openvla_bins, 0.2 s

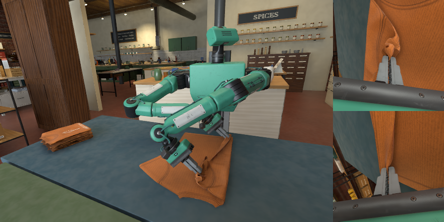R 324 135 954, 73 68 -5, -59 66 47, 3. L 121 230 683, 73 68 -5, -59 66 46, 3. Base. Camera 459, -5 -95 -30

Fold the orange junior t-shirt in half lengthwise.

128 125 127 128 128 128 56 130 126 126 128 127 130 56 128 128 128
